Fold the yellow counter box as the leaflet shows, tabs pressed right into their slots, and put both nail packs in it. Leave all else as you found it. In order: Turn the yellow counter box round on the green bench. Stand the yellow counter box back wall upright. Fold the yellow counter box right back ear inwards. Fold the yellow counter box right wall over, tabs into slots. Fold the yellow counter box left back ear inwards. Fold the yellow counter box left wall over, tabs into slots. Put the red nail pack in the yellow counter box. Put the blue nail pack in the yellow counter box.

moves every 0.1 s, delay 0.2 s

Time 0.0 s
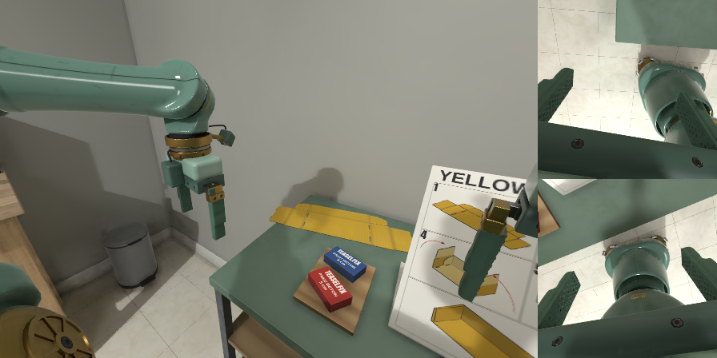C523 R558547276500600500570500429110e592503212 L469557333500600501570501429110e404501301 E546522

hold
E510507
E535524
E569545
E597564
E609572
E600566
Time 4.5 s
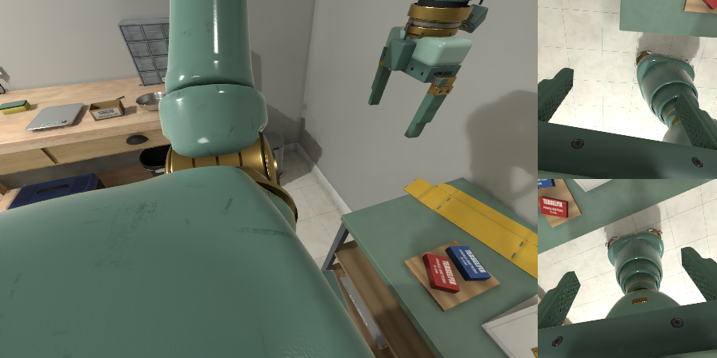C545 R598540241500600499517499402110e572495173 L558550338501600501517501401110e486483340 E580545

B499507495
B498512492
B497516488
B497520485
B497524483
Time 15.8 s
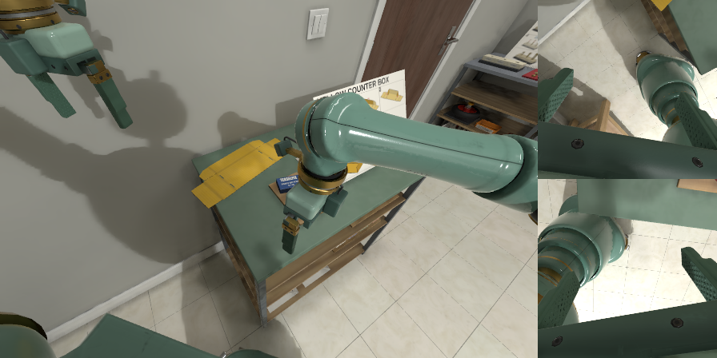C547 R517594303497600496563505578110e588549284 L426550328500600501596501472110e391485265 E516547

R491513512500500500497 L478527495500502500500
R494515510 L478529494
R495517509501500500497 L477531494500502500500
R494518509 L475535494500502500500
R494518509 L473540495500502501500
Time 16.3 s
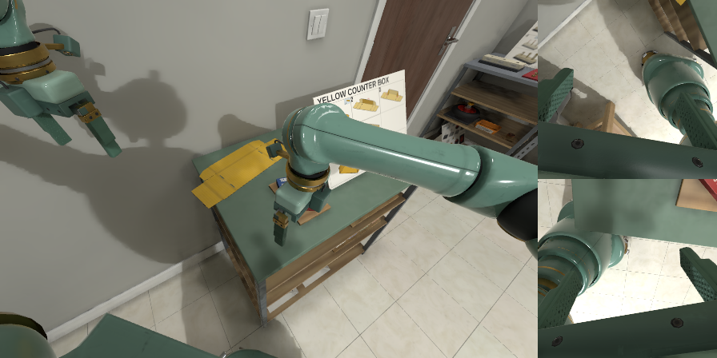C547 R513602309497600496562505578106e583555285 L415566326500600501595500469110e379499264 E516547

R495519507 L472543495500503501500
R497520506e493519497 L472545495500504500500
R497519506500500500497 L474547497500504500500
R496519506 L477549500500504501500
R496520505 L485550505500506501500
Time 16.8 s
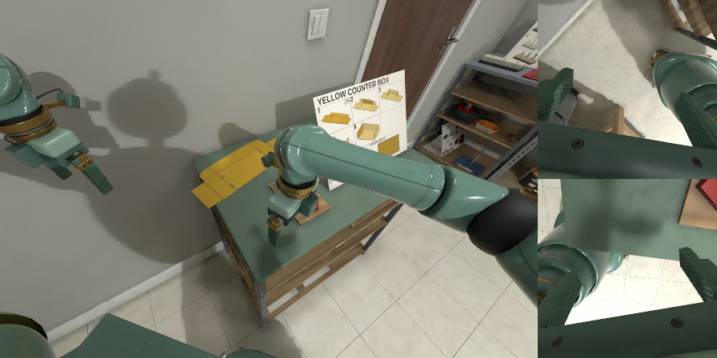C547 R511613313497600495562506578103e579563284 L399592324501600500593500463110e371513261 E516547

R497520504 L495548511501508501500
R498518504 L514538518501509501500
R499516503 L532525525501509500500
R499513503 L543513528500508500500
R499512502 L547506527500507500500e517578532
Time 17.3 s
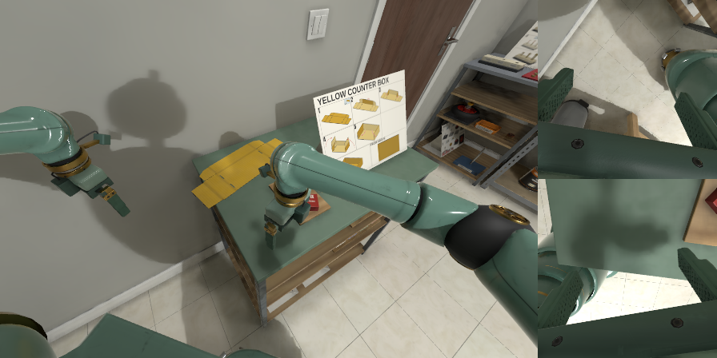C547 R510623316497600495562505578103e575570283 L406612333501600500586500449110e369535272 E516547

R499510501 L548501526501507500500
R500509500 L550500526501507501500
R500507500 L550504525501507501500
R500506500 L548509524501507500500
L540515520500507500500
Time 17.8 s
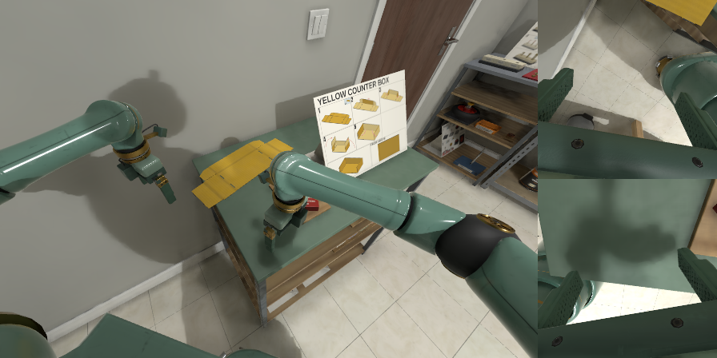C547 R509628316497600495563505578103e574573281 L432615347500600500579500438110e383567290 E516547

L531520516500506500500
L521523510500505500500
L512523506501504499500
L506522503501503499500
L502518501
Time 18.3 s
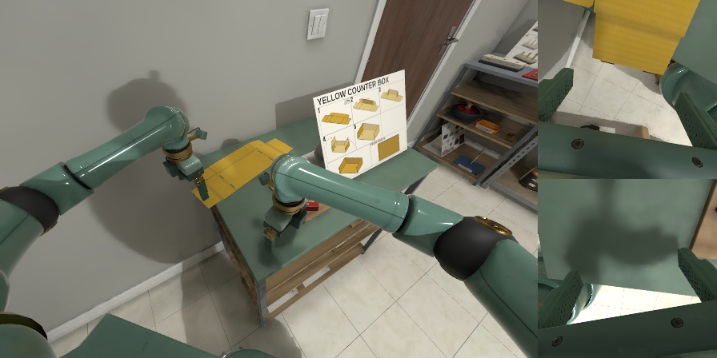C547 R509629316497600496563505578103e574574281 L444624353500600500573500431110e397577299 E516547

R500500500 L500510500500501500500e504509497
L499503500
hold
hold
hold
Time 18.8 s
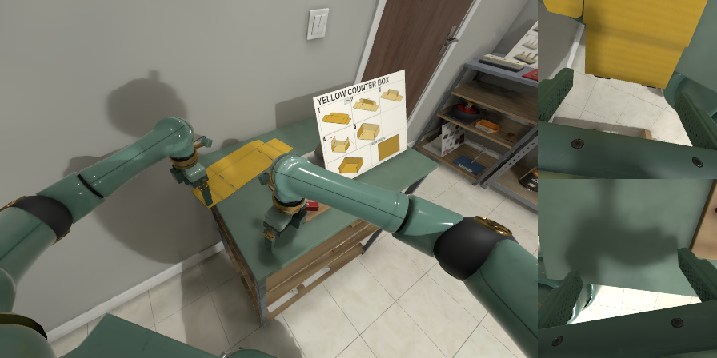C547 R509629316497600496563505578103e574574281 L445629354500600500571500430110e399581298 E516547

hold
hold
L500499499
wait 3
L500507500
L499515500
L500517500
L500514500
L500510499
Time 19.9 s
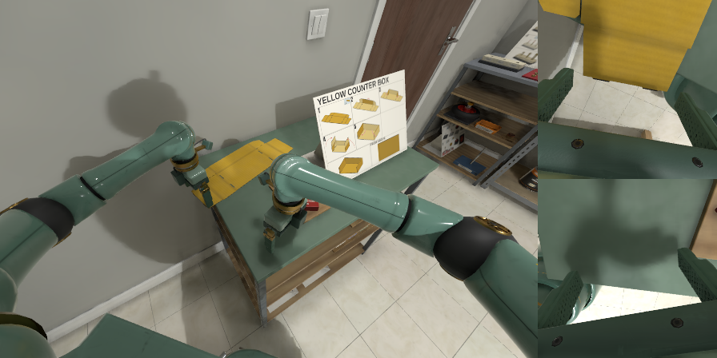C547 R509629316497600496563505578103e574574281 L445634354500600499571500430110e400583297 E516547

L500508499
L500505500
L500502500501500500485
hold
L500498499500500500500
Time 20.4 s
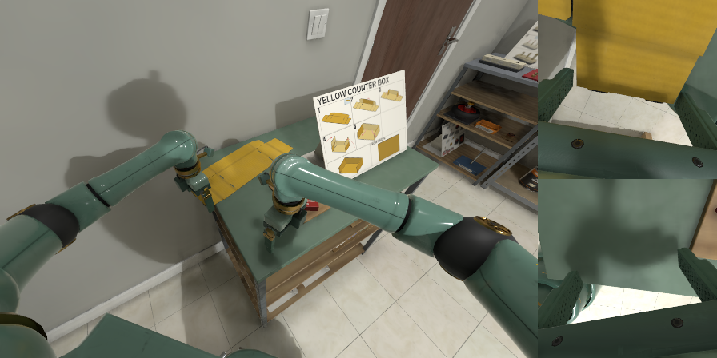C547 R509629316497600496563505578103e574574281 L445638354500600500571500430110e401585296 E516547

hold
L500499500500500500491
hold
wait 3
L492498502500502500500
L481497504500504500500
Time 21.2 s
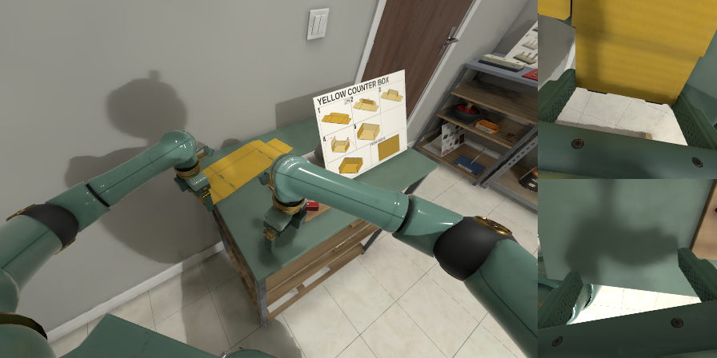C547 R509629316497600496563505578103e574574281 L445638354500600500571500430102e401585296 E516547

L466497504500506500500
L454498502500507500500
L449498499500508500500
L448498496501509500500
L448499493501510500500
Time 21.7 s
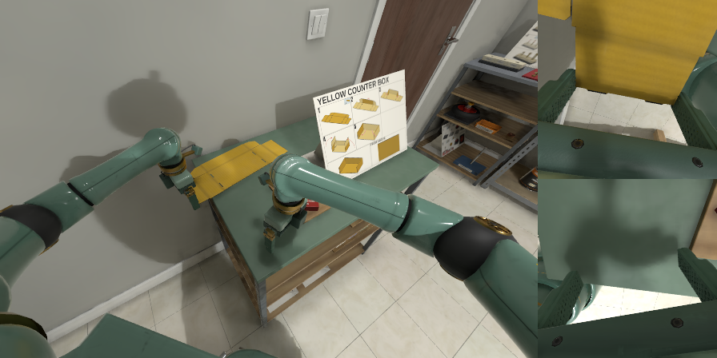C547 R509629316497600496563505578103e574574281 L429637355500600500564500423102e392580291 E516547

L449499491500512500500
L451499490500514501500e480487481
L454498490500516501500
L463499491500518501500
L474498493500518500500
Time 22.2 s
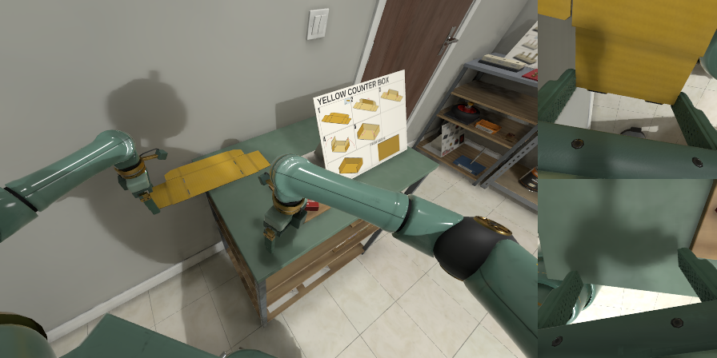C547 R509629316497600495563505578103e574574281 L399637351500600500542500409102e380572281 E516547

L486499495500518500500
L494499496500518500500
L504499498500519500500
L513498499500519500500
L522499500500518500500
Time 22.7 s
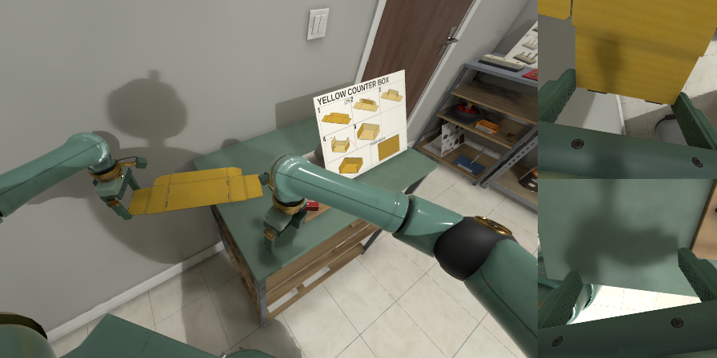C547 R509629316497600496563505578103e574574281 L392636349500600500512500401102e377569279 E516547

L528499501501518500500
L535499501501518500500
L541499501500518499500
L546498500500518499500
L550498499500518500500
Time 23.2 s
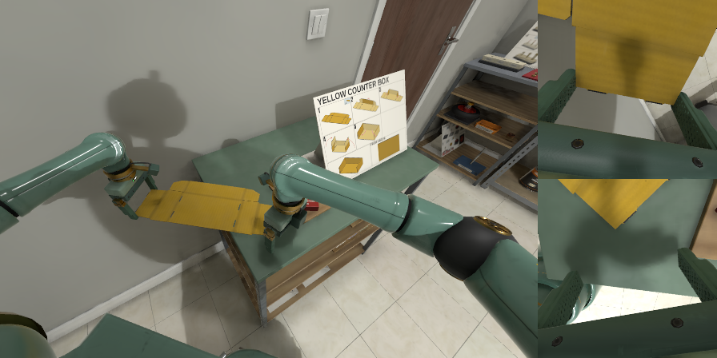C547 R509629316497600496563505578103e574574281 L406636349500600500478500402102e381574282 E516547

L551499497500517500500
L551500497500516499500e523518514
L546500496500514499500e522516512
L538500496500512500500e520512511
L529500497500510500500
